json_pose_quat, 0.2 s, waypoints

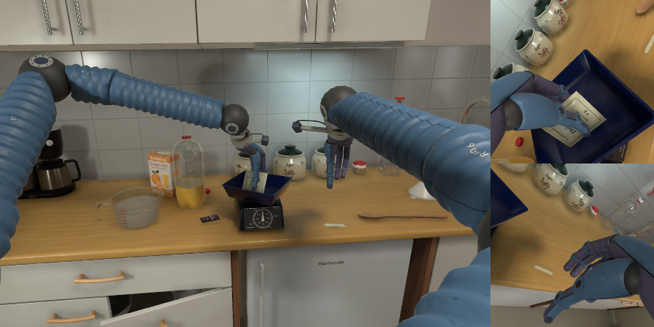R 841 225 1113, 0 0 -100, 84 55 0, 60, tips 15 4 143, 23 79 142, 6 79 142, -11 79 137. L 734 438 1051, -7 -9 -99, -89 -45 10, 3, tips 15 -34 144, 22 -52 141, 6 -52 142, -10 -54 137. Camera 214 -285 1412, 53 79 -31, 83 -56 -2
{"right": {"position": [0.841, 0.225, 1.113], "rotation": [0.002, -0.476, -0.880, 0.000], "gripper": 0.060, "thumb": [0.015, 0.004, 0.143], "index": [0.023, 0.079, 0.142], "middle": [0.006, 0.079, 0.142], "ring": [-0.011, 0.079, 0.137]}, "left": {"position": [0.734, 0.438, 1.051], "rotation": [0.056, 0.852, -0.521, -0.004], "gripper": 0.003, "thumb": [0.015, -0.034, 0.144], "index": [0.022, -0.052, 0.141], "middle": [0.006, -0.052, 0.142], "ring": [-0.010, -0.054, 0.137]}}

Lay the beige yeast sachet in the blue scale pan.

{"right": {"rotation": [0.003, -0.479, -0.878, -0.001], "gripper": 0.061, "thumb": [0.015, 0.003, 0.144], "ring": [-0.011, 0.079, 0.138]}, "left": {"position": [0.734, 0.438, 1.041], "rotation": [0.057, 0.852, -0.521, -0.003], "gripper": 0.000, "thumb": [0.015, -0.035, 0.144], "index": [0.022, -0.051, 0.142], "ring": [-0.010, -0.053, 0.137]}}
